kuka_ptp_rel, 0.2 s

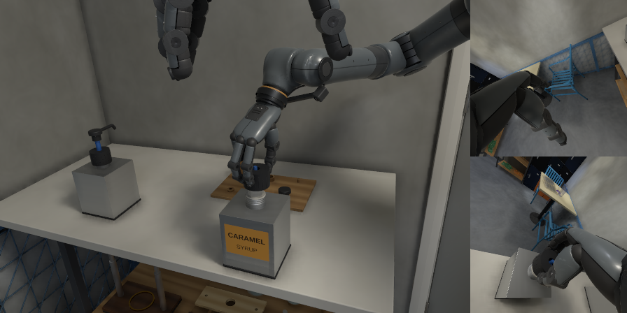R joints 3 60 -15 120 59 -57 -5, 521 -276 1012, 4 -2 -100, 79 62 2, 47, tips 17 15 123, 26 77 124, 6 79 125, -13 42 57. L joints 68 52 -42 119 57 -100 68, 571 87 1291, 0 0 -100, -100 0 0, 96, tips 17 13 122, 29 -106 123, 6 -107 125, -18 -107 121. Torso joints 796. Base. Camera 620 357 1322, -8 -92 -39, -99 12 -6

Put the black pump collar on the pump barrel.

R: PTP_REL {A1 -0.10, A2 -0.20, A3 -0.28, A4 -0.25, A5 -0.27, A6 0.30, A7 -0.16}
R: GRIP(32.0)
